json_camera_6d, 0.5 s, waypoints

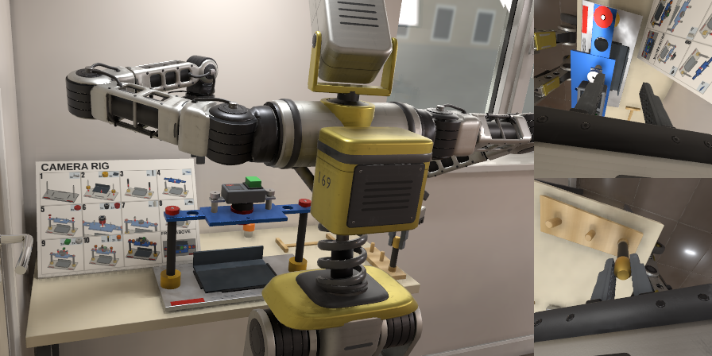R 366 183 1402, -8 95 30, 77 25 -59, 21. L -170 -55 1224, -8 95 31, -34 -32 88, 50. Base. Camera 668, 8 -95 -30
{"right": {"position": [0.366, 0.183, 1.402], "rotation": [0.634, -0.182, 0.751, 0.769, 0.252, -0.588], "gripper": 0.021}, "left": {"position": [-0.170, -0.055, 1.224], "rotation": [-0.936, 0.034, -0.351, -0.343, -0.317, 0.884], "gripper": 0.050}, "base": [0.000, 0.000, 0.000]}

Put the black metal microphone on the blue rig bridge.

{"right": {"position": [0.366, 0.183, 1.402], "rotation": [0.634, -0.183, 0.751, 0.769, 0.253, -0.588], "gripper": 0.011}, "left": {"position": [-0.283, -0.077, 1.220], "rotation": [-0.933, 0.036, -0.358, -0.351, -0.308, 0.884], "gripper": 0.051}, "base": [0.000, 0.000, 0.000]}
